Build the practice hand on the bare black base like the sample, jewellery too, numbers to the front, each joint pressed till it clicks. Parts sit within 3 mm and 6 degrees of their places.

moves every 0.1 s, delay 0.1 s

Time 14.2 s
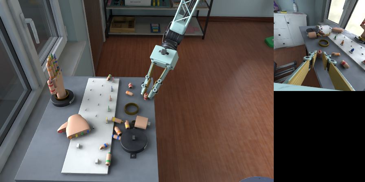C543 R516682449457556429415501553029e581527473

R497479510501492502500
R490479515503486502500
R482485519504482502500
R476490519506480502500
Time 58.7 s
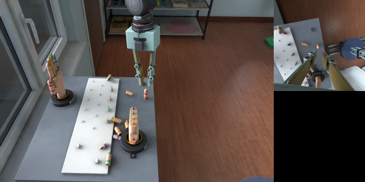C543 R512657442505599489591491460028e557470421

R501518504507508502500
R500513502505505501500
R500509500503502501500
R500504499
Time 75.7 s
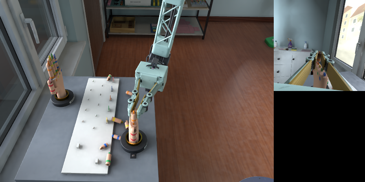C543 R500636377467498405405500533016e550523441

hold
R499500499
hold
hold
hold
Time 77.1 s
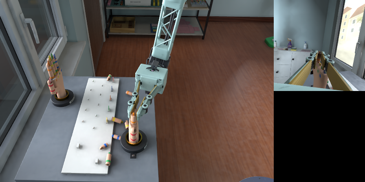C543 R500638377467496406406500533016e549527441

hold
R500506499
R500507499
R499508499
R499509499
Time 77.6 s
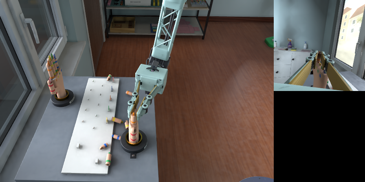C543 R500638377467496406406500533016e549527441

hold
hold
hold
R500502499502500500500
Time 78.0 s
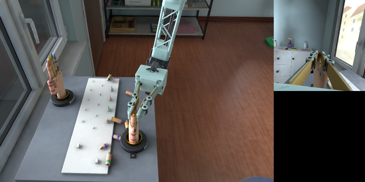C543 R500640377467497406406500533016e549528441

hold
R500504500503500499500
R500506500503500499500
R500507500
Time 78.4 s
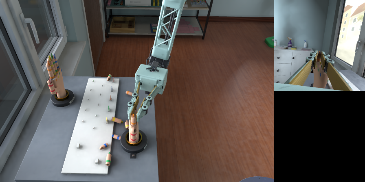C543 R500640377467499406406500533016e549526441

R500509500504500499500
hold
hold
R500505500502501499500
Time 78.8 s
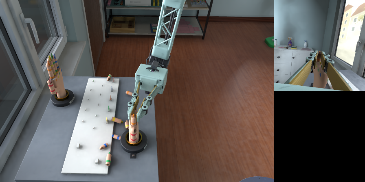C543 R500640377467499406406499533016e549526441

R500502500500501499500
R500500500
R500499500500500500500
hold
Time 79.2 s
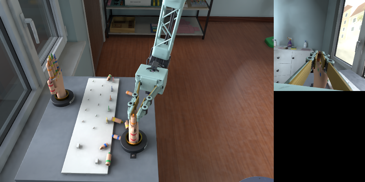C543 R500640377467499406406500533016e549526441

hold
hold
hold
R500499500499500500510
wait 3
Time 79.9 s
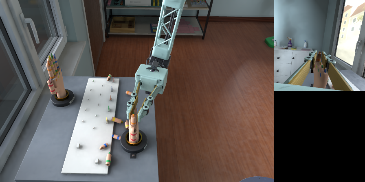C543 R500640377467498406406500533026e549526441

R500498502
R501492505
R502485509501503499500
R503480512503508496500
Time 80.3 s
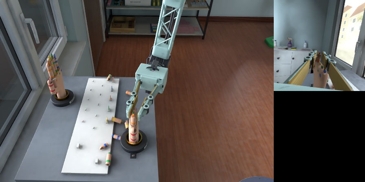C543 R500638378467498406406500533026e550525441

R502480514505513493500
R500483515508518490500
R497487514511521488500
R495491515515521486500
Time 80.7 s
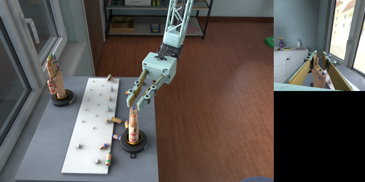C543 R500630383450508414414506551026e557507445

R493495515517520484500
R491498514519518483500
R490502514521517482500
R489505515521516482500
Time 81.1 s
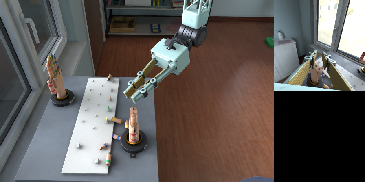C543 R498628390431537438436508576026e563479437

R488508515521516481500
R486512515521517480500
R485515514520517479500
R485520514518518478500
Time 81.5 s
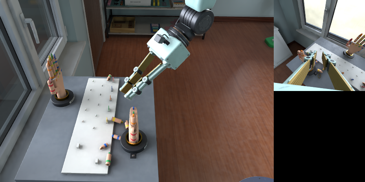C543 R493631397434568468456499590026e562457416

R485523513515519479500
R485526510511520480500
R486528509508520481500
R487532508504519483500
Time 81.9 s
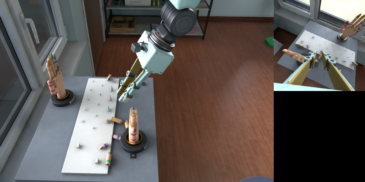C543 R489641402452588496479493597026e555452395

R487536506501519484500
R487535508500517487500
R488527505499512491500
R490517506498508495500
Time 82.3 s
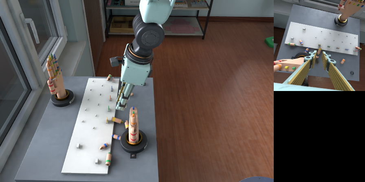C543 R486656405475597507503494600026e545463387

R493514505497506496500
R496516503497505497500
R497518502498505497500
R499519501498505497500
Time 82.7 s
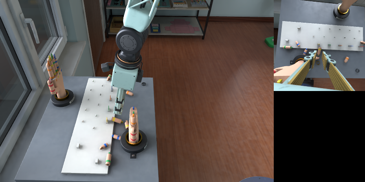C543 R483663406483598505513497599026e541471388

R499518500498505497500
R499516501498504498500
R499512501498503499500
R500507500
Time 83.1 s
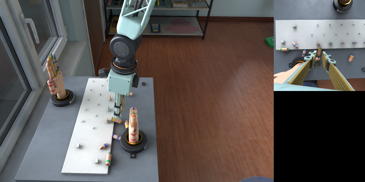C543 R482671406488599503520499598026e538479390

hold
hold
hold
R500505500
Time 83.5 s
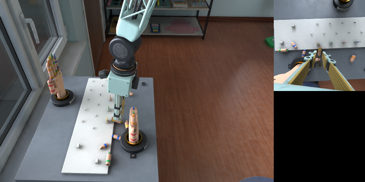C543 R482673406488599502521500598026e537480390

R499510501499499500500
R499515501498499500500
R499515501498499501500
R500514499
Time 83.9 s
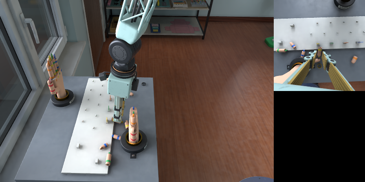C543 R482676407489599501520502598026e536484392

R499510499
R499507500
R500504500499500500500
hold
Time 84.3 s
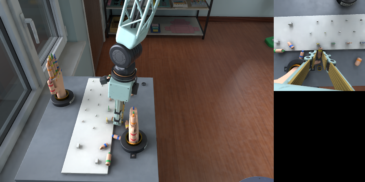C543 R482681407488599500520503598026e535488393

hold
hold
R500501500500500500474
hold
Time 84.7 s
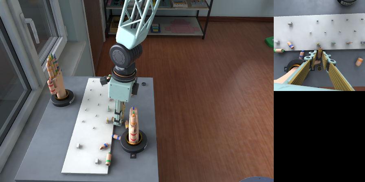C543 R482681407488599499520503598026e535488393

hold
hold
hold
hold
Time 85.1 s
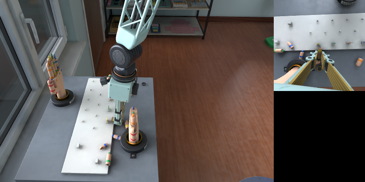C543 R482682407488599499520503598017e535488393

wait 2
R500492500
R500482500499501499500
R501468498495503496500
R502458497491505492500
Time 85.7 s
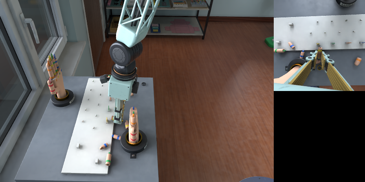C543 R482678407488599499520504598016e536485393

R504452495486508487500
R505451493482510485500
R506454491480511483500
R507458489478512482500
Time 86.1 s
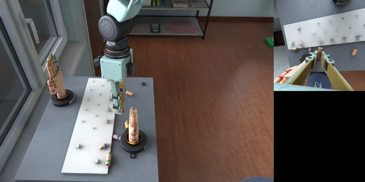C543 R484659404501599483532515593016e541476396

R509463488477513481500
R509466487475514481500
R510469486474514481500
R510473485474514480500
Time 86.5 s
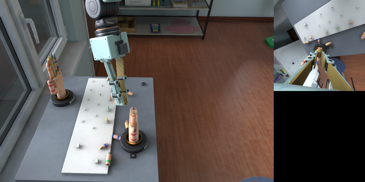C543 R487642399519587454555530578016e543481406

R511477485474515480500
R510480485474515480500
R511484486473515480500
R510487486473515480500
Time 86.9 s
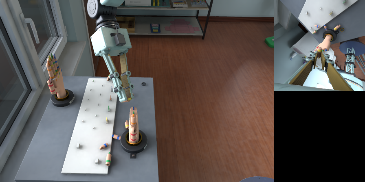C543 R491632393526561425577533554016e542496417

R510490486473515480500
R509492487474515481500
R509497488475515481500
R508501489475515480500
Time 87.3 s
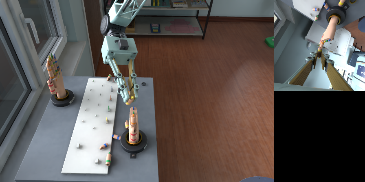C543 R495627386520524405594524526016e543515428

R506507491477514482500
R504514495481511486500
R502519498487507491500
R501520499
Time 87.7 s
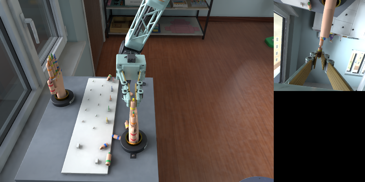C543 R498629383503491400600504503016e544535434

R501517500499501498500
R500511500
R500506500501501500500
R500503500
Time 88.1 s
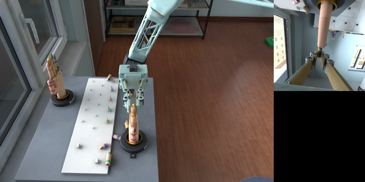C543 R498636382500485401600499500016e544545435

hold
hold
hold
R500502500
